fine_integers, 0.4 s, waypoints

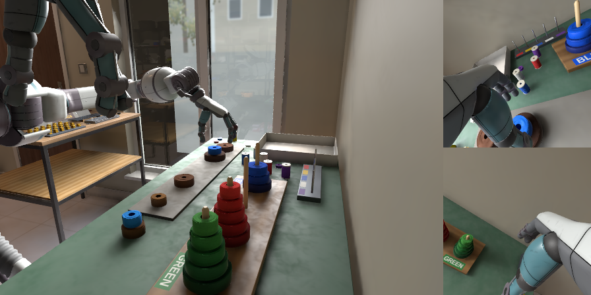R 784 -230 1214, 0 0 -100, 100 0 0, 119, tips 21 -14 152, 30 130 154, 6 130 155. L 668 550 953, 1 0 -100, -97 -26 -1, 87, tips 22 -4 153, 30 -111 154, 5 -112 154. Base. Camera 1054 -469 1246, -32 90 -29, 94 33 -1
78449,-22979,121412,-22208,-22197,-5,11900,2131,-1357,15191,2995,12958,15361,575,13027,15451,66768,54973,95301,-24908,19118,-95,8695,2167,-402,15325,3025,-11118,15448,526,-11156,15425,0,0,0

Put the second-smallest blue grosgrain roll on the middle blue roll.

78450,-22990,121416,-22218,-22201,7,11900,2125,-1353,15192,2996,12954,15362,572,13022,15453,65098,56803,94419,-25076,19019,-10,8625,2160,-449,15323,3020,-11099,15444,532,-11127,15426,6,-5,-2
